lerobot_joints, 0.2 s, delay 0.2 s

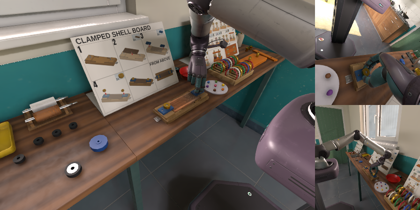R joints -19 72 -57 84 60 99 172, 469 -70 51, 0 0 -100, -71 70 1, 19, tips 13 29 124, 24 63 125, 6 63 124, -10 43 56, -22 42 51. Torso joints 639. Base. Camera 126 452 446, 59 -50 -64, -63 -77 2
{"j1.pos": -18.7, "j2.pos": 71.7, "j3.pos": -57.3, "j4.pos": 83.6, "j5.pos": 60.0, "j6.pos": 98.6, "j7.pos": 172.3, "grip.pos": 20, "thumb_x.pos": 12.8, "thumb_y.pos": 28.8, "thumb_z.pos": 123.8, "index_x.pos": 24.1, "index_y.pos": 62.6, "index_z.pos": 125.1, "middle_x.pos": 5.9, "middle_y.pos": 62.6, "middle_z.pos": 124.4, "ring_x.pos": -10.0, "ring_y.pos": 43.4, "ring_z.pos": 55.7, "little_x.pos": -21.9, "little_y.pos": 41.8, "little_z.pos": 50.6, "t1.pos": 639.4, "forward.pos": 0.0, "left.pos": 0.0, "turn_left.pos": 0.0}

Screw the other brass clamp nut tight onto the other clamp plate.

{"j1.pos": -21.6, "j2.pos": 77.0, "j3.pos": -65.5, "j4.pos": 85.0, "j5.pos": 69.0, "j6.pos": 103.9, "j7.pos": 172.3, "grip.pos": 5, "thumb_x.pos": 20.9, "thumb_y.pos": 41.2, "thumb_z.pos": 120.3, "index_x.pos": 22.6, "index_y.pos": 56.9, "index_z.pos": 123.2, "middle_x.pos": 5.8, "middle_y.pos": 57.9, "middle_z.pos": 122.6, "ring_x.pos": -10.4, "ring_y.pos": 43.0, "ring_z.pos": 55.9, "little_x.pos": -21.1, "little_y.pos": 41.0, "little_z.pos": 51.4, "t1.pos": 640.6, "forward.pos": -0.2, "left.pos": -0.1, "turn_left.pos": 0.0}
